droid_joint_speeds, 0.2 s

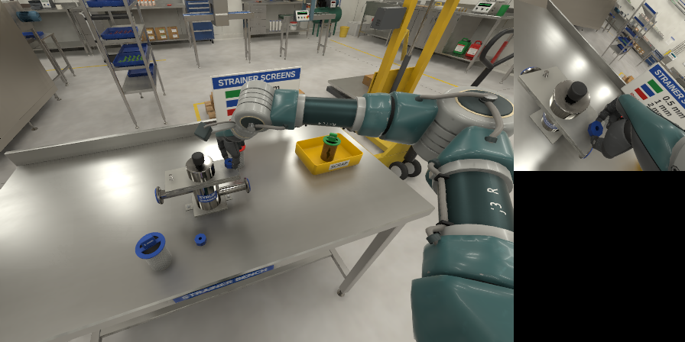R joints 105 47 -100 108 -108 62 -130, 577 -97 144, 0 0 -100, 96 28 0, 10, tips 12 29 124, 17 64 126, 6 44 71, -10 40 63, -21 39 56. Torso joints 668. Base. Camera 134 -30 515, 70 -23 -68, -31 -95 0

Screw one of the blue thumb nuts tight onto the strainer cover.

[0.09, -0.38, -0.09, 0.06, -0.47, 0.96, 1.92, 1.00, 0.007, -0.002, 0.001, 0.000, 0.000, 0.000, 0.000, 0.000, -0.007, 0.000, -0.002, -0.005, 0.000, 0.005, -0.001, 0.000, 0.000, 0.000, 0.00]
